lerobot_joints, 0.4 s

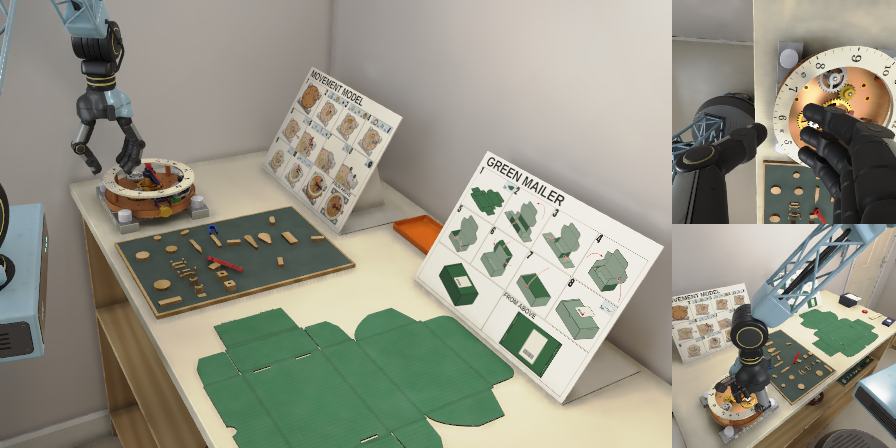R joints -62 27 6 112 -4 41 58, 299 550 130, 0 0 -100, 98 22 0, 40, tips 0 -33 176, 30 30 178, 0 30 178, -30 30 178. Torso joints 524. Base. Camera 290 -1028 804, 29 83 -47, 95 -31 5
{"j1.pos": -61.5, "j2.pos": 27.3, "j3.pos": 6.1, "j4.pos": 112.0, "j5.pos": -4.3, "j6.pos": 41.1, "j7.pos": 57.8, "grip.pos": 26, "thumb_x.pos": 0.0, "thumb_y.pos": -32.8, "thumb_z.pos": 175.6, "index_x.pos": 30.3, "index_y.pos": 30.3, "index_z.pos": 178.0, "middle_x.pos": 0.0, "middle_y.pos": 30.0, "middle_z.pos": 177.9, "ring_x.pos": -30.3, "ring_y.pos": 30.5, "ring_z.pos": 177.9, "t1.pos": 523.8, "forward.pos": 0.0, "left.pos": 0.0, "turn_left.pos": 0.0}

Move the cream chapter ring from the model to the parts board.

{"j1.pos": -62.3, "j2.pos": 30.3, "j3.pos": 5.7, "j4.pos": 112.6, "j5.pos": -4.8, "j6.pos": 37.3, "j7.pos": 59.0, "grip.pos": 26, "thumb_x.pos": 0.0, "thumb_y.pos": -32.9, "thumb_z.pos": 175.2, "index_x.pos": 30.3, "index_y.pos": 30.8, "index_z.pos": 178.1, "middle_x.pos": 0.0, "middle_y.pos": 30.7, "middle_z.pos": 178.0, "ring_x.pos": -30.3, "ring_y.pos": 30.9, "ring_z.pos": 178.2, "t1.pos": 523.8, "forward.pos": 0.1, "left.pos": 0.0, "turn_left.pos": 0.0}
